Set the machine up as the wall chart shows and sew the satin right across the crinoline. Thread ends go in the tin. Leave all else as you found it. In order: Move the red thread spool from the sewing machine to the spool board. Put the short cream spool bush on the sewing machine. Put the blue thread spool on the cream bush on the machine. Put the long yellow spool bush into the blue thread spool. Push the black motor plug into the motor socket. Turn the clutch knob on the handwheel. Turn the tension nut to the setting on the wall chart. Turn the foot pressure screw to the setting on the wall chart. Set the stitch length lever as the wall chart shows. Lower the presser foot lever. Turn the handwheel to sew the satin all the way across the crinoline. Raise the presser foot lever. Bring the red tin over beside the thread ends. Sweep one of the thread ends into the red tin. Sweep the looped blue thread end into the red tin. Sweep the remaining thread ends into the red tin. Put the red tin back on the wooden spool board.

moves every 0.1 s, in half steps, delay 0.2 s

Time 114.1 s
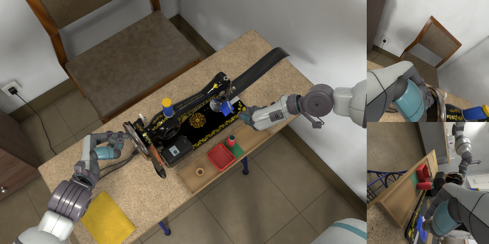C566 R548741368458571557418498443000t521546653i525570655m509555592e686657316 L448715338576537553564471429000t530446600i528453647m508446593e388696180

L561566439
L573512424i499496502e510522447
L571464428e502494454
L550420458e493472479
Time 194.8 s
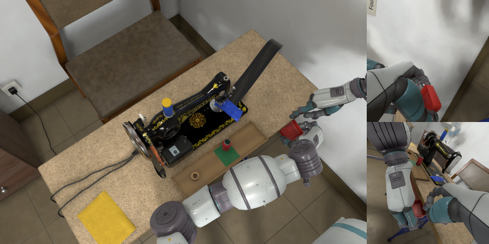C566 R609752372493600501401493512000t544596617i540635650m508550581e697646295 L596771359471579554412500452065t522485653i533399655m509399654e485742273

hold
hold
hold
R500502500
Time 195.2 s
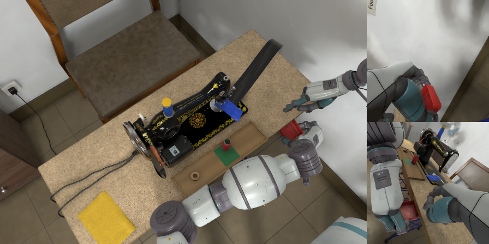C566 R606752377493600501401493512000t544596617i540636650m508550581e695648299 L596772359471579554412500452065t522485653i533399655m509399654e485742273

hold
hold
hold
hold
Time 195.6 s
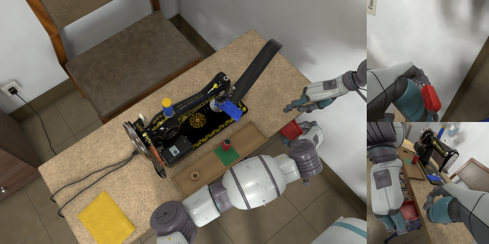C566 R606752377493600501401493512000t544596617i540636650m508550581e695648299 L596772359471579554412500452065t522485653i533399655m509399654e485742273

hold
R492482507501498503500 L511498477
R482462514501496507500 L519496452
R478450518500494509500 L513490428
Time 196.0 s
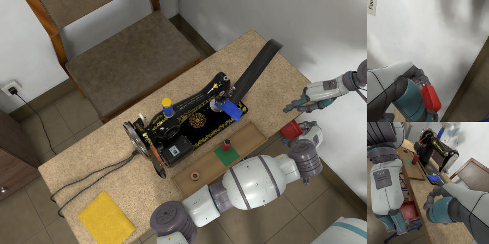C566 R606752377493600501401493512000t544596617i540636650m508550581e695648299 L596772359471579554412500452065t522485653i533399655m509399654e485742273

R478448518499494511500 L494482417498498499500e478516480
R479456516500496509500 L459472424496496498500
R482468514501498507500 L427464440496496498500
R489482508500498504500 L413462446496496500500
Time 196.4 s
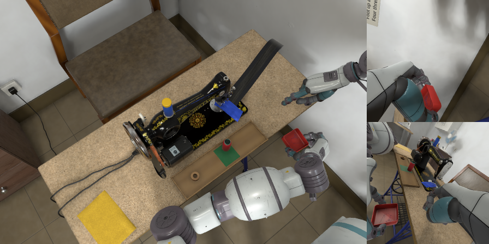C566 R601742380486599501401486508000t544596617i540636650m508550581e695649299 L598769345471579554412501452065t522485653i533399655m509399654e484746269

R496490505 L410462447494496499500e422496473
L413462446494494499500e422492473
R500500500 L413462446496494500500e424492469
L413462446496494500500e426492466
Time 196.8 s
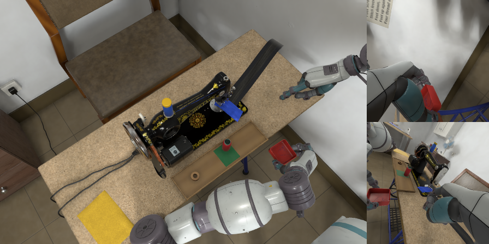C566 R598737382483599501402483506000t544596617i540636650m508550581e695650300 L581761332472581551413501450065t522485653i533399655m509399654e467747263

L410462447494494499500e427490462
L410462447494494499500e426488459
L410462451496494500500e425484457
L406466469495494497500e425478454
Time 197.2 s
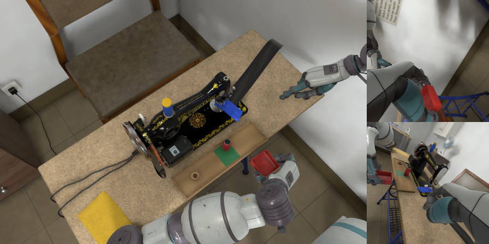C566 R598737382483599501402483506000t544596617i540636650m508550581e695650300 L562753320471583548415501447065t522485653i533399655m509399654e451745255

L400474491493492496500e422474450
L402484523492492498500
L408494551492492498500
L423506558493492496500
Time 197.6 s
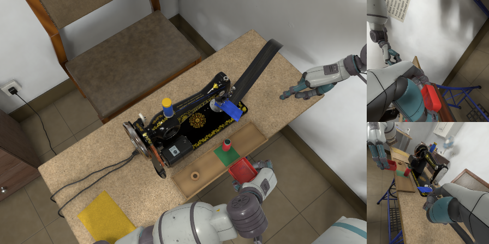C566 R598737382483599501402483506000t544596617i540636650m508550581e695650300 L544747312472585544417501445065t522485653i533399655m509399654e434741244

L441516547495494497500
L467524526496496498500
L489526508
L500518500
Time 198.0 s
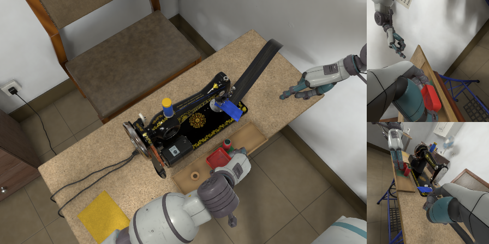C566 R598737382483599501402483506000t544596617i540636650m508550581e695650300 L525747323472588538420500440065t522485653i533398655m509399654e425736237

hold
L500502500
hold
Lt500489499i500505499m500505499
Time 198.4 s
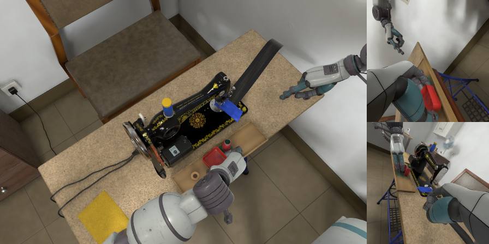C566 R598737382483599501402483506000t544596617i540636650m508550581e695650300 L523751324472589537421500439065t522485653i533399655m509400654e424738235

Lt500496500i500502500m500502500
Lt500501500i500499500m500499500
hold
Li500498500m500499500
R500500500 Lt500501500m500499500
Lt500503500i500496500m500497500
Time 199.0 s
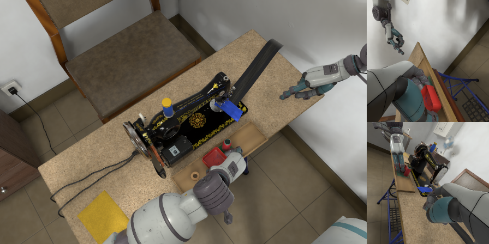C566 R598737382483599501402483506000t544596617i540636650m508550581e695650300 L523751323472589537421500439069t521487653i533398654m509398654e424738235

Lt500504500i500494500m500496500
Li500493500
Li501494500
L500498500i501495500
L504482497
L506464492i500501500
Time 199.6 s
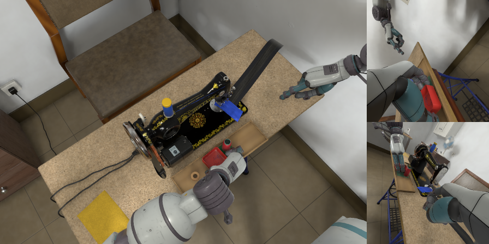C566 R598737382483599501402483506000t544596617i540636650m508550581e695650300 L523751324472589537421500439077t521491653i532393654m509394654e424738235

L506452487i500504500e497476525
L503450481e492474521
L483458463e478480491
L462472441t500499500e462484459
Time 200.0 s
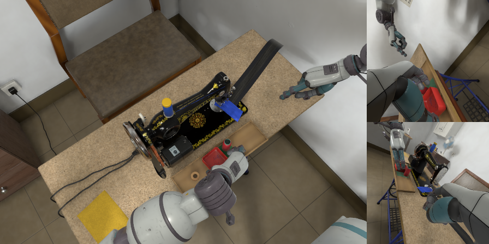C566 R598737382483599501402483506000t544596617i540636650m508550581e695650300 L524744322472588537421500439078t521491653i533391654m509394654e424735238

L449478441
L444480455
L442482478
L436482493
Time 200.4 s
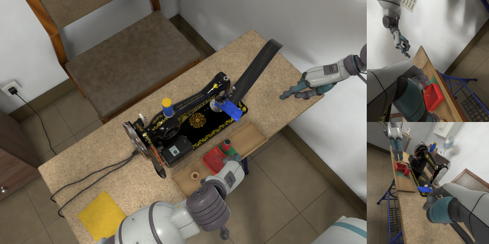C566 R598737382483599501402483506000t544596617i540636650m508550581e695650300 L518737311472588537421500439076t521491653i533393654m509394654e417731232

L428482496
L421482492
L413482486
L407482481
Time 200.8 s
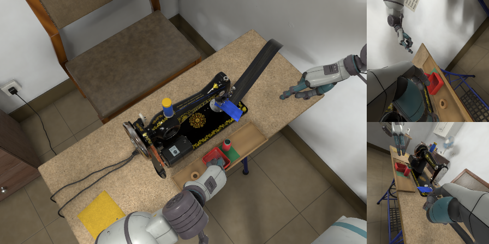C566 R599737382483599501402483506000t544596617i540636650m508550581e695650300 L504733308472588537421500439076t521490653i533393654m509394654e407725219

L401482474
L404484468e460448391
L426488470
L449492477
